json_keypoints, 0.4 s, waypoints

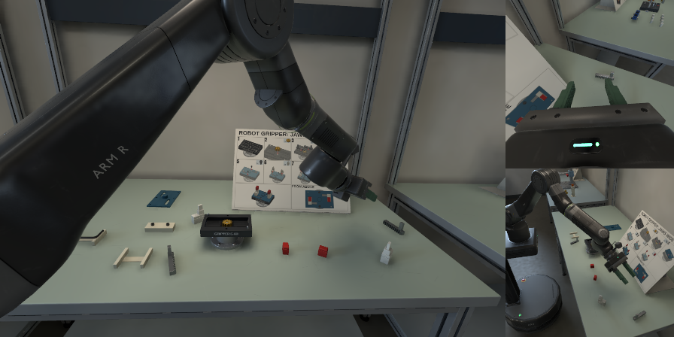R 621 -604 124, 45 -75 -49, -83 -55 7, 57. Base. Camera -1 -278 396, 95 0 -32, 1 -100 4
{"arm": {"points": [566.6, -513.8, 182.1, 652.9, -582.4, 121.1, 588.6, -624.7, 126.5]}, "base": [0.0, 0.0, 0.000]}

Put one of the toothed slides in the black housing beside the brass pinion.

{"arm": {"points": [580.7, -629.2, 134.9, 645.5, -712.2, 66.6, 574.9, -734.6, 67.0]}, "base": [-0.2, 0.2, 0.000]}
